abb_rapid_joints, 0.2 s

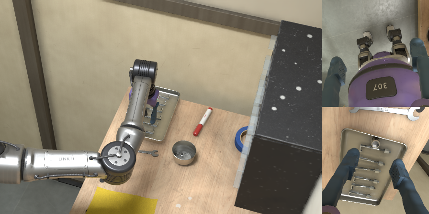R joints 68 69 -61 80 -99 97 7, 494 -539 985, 0 0 -100, -1 100 0, 50. L joints 112 7 -87 96 -68 93 -90, 375 -36 1141, 0 0 -100, 0 -100 0, 100. Torso joints 262. Camera -590 -860 2342, 64 16 -76, 29 -96 4
T_ROB_R: MoveAbsJ [67.8,69.4,-60.6,79.8,-99.1,97.0,7.4], vmax, fine, tool0;
T_ROB_R: g_MoveTo 50.0;
T_ROB_L: MoveAbsJ [112.0,7.5,-87.0,96.0,-67.7,93.2,-90.1], vmax, fine, tool0;
T_ROB_L: g_MoveTo 100.0;
Set_torso [262.5];

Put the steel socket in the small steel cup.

T_ROB_R: MoveAbsJ [66.2,69.3,-61.0,79.3,-99.3,95.0,7.1], vmax, fine, tool0;
T_ROB_R: g_MoveTo 29.0;
T_ROB_L: MoveAbsJ [112.0,7.4,-87.0,96.0,-67.7,93.2,-90.1], vmax, fine, tool0;
